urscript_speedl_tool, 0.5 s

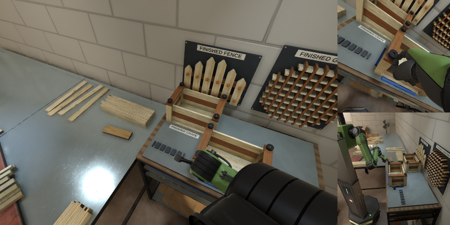R 120 639 274, -11 99 -12, 49 15 86, 0, tips 33 78 94, 24 117 118, 6 40 64, -10 38 58. Base. Head -35 47. Camera 1686, 0 73 68, 100 0 0

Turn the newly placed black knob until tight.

speedl(in_tool([0.048, 0.033, -0.003, -0.02, 0.01, 0.06]), a=5)
rq_move(255)
set_thumb([0.000, 0.000, 0.000])
set_index([0.006, -0.016, 0.008])
set_middle([0.000, 0.000, 0.000])
set_ring([0.000, 0.000, 0.000])
set_base([0.000, 0.000, 0.002])
set_head([0.00, 0.00])
